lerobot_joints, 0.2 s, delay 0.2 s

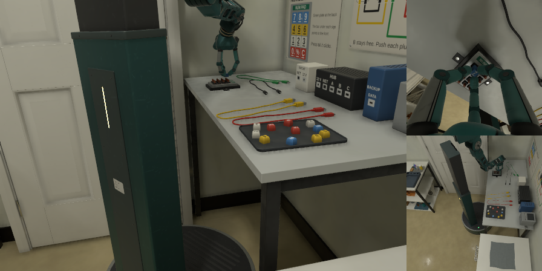R joints -15 15 68 36 -63 116, 474 164 58, 0 0 -100, -37 -93 0, 15, tips 0 -15 153, 14 8 152, -14 8 152. Torso joints 837. Base. Camera -521 -652 269, 67 65 -36, 68 -73 -4
{"j1.pos": -14.9, "j2.pos": 15.5, "j3.pos": 68.4, "j4.pos": 35.7, "j5.pos": -62.5, "j6.pos": 115.7, "grip.pos": 10, "thumb_x.pos": 0.0, "thumb_y.pos": -15.0, "thumb_z.pos": 152.5, "index_x.pos": 14.2, "index_y.pos": 8.2, "index_z.pos": 152.2, "middle_x.pos": -13.9, "middle_y.pos": 8.0, "middle_z.pos": 152.0, "t1.pos": 837.2, "forward.pos": 0.0, "left.pos": 0.0, "turn_left.pos": 0.0}

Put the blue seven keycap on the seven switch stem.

{"j1.pos": -15.0, "j2.pos": 15.5, "j3.pos": 66.8, "j4.pos": 36.2, "j5.pos": -61.3, "j6.pos": 114.8, "grip.pos": 9, "thumb_x.pos": 0.0, "thumb_y.pos": -15.1, "thumb_z.pos": 152.5, "index_x.pos": 14.2, "index_y.pos": 8.2, "index_z.pos": 152.2, "middle_x.pos": -13.9, "middle_y.pos": 7.6, "middle_z.pos": 151.9, "t1.pos": 837.2, "forward.pos": 0.0, "left.pos": 0.0, "turn_left.pos": 0.0}
